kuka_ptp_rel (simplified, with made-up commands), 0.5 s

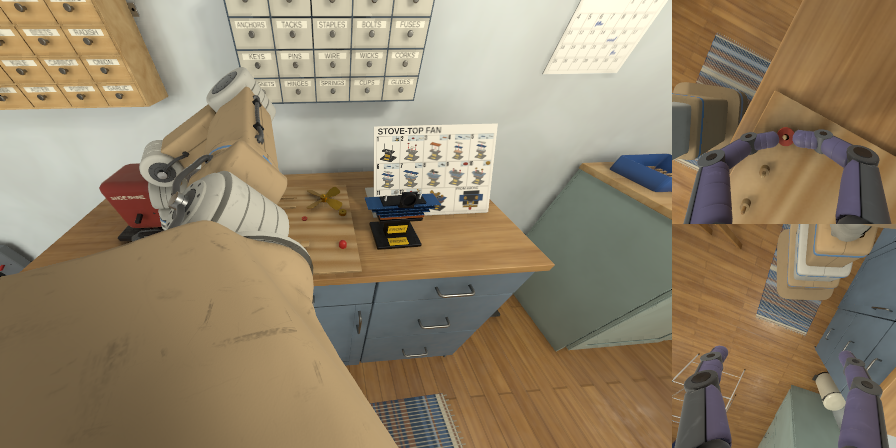R joints 134 27 -94 119 -83 41 94, 295 -181 255, 0 0 -100, 0 100 0, 126, tips 0 -74 146, 0 74 147. L joints 126 69 83 110 46 5 9, -163 590 15, -25 -4 -97, -17 98 0, 13, tips 0 17 129, 0 -13 130. Torso joints 540. Base. Head 65 42. Camera 52 78 521, 31 67 -67, 91 -42 0

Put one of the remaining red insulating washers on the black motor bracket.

L: PTP_REL {A1 -0.14, A2 -0.72, A3 -1.54, A4 0.43, A5 1.53, A6 0.63, A7 -0.21}
L: GRIP(0.0)
L: SET_thumb({thumb_x 0.0, thumb_y -1.8, thumb_z 0.1})
L: SET_index({index_x 0.0, index_y 1.3, index_z -0.3})
